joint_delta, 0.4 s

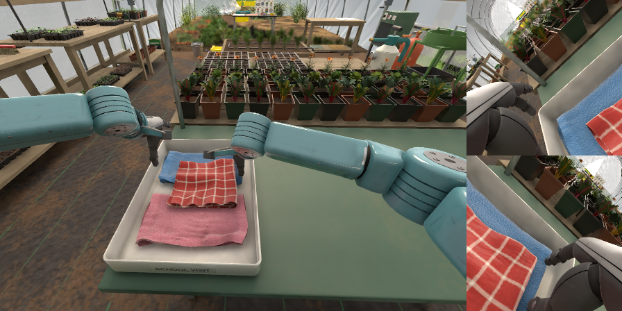R joints 93 14 -83 86 42 -82 75, 627 -23 43, 2 0 -100, 100 -4 2, 77, tips 15 33 124, 22 108 123, 4 143 112. L joints 114 43 -103 101 55 -65 71, 643 205 101, 10 3 -99, -99 -4 -10, 96, tips 11 -5 126, 26 -139 103, 4 -112 125. Torso joints 186. Base. Head 0 40. Camera 207 0 448, 77 0 -64, 0 -100 0

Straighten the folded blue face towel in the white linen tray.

R514531515528538539411469t500500500i499484502m500452513 L504512504518512492497500t504518497i496531521m500505501 B500500500
